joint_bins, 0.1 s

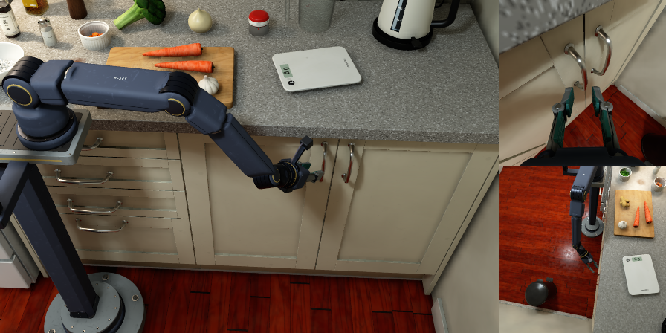R joints 8 82 5 67 -86 -39 38, 732 95 259, 53 62 -58, 76 -65 0, 31. Camera 608 -814 1278, -3 67 -74, 100 5 0

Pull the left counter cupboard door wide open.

123 136 127 115 126 131 137 84
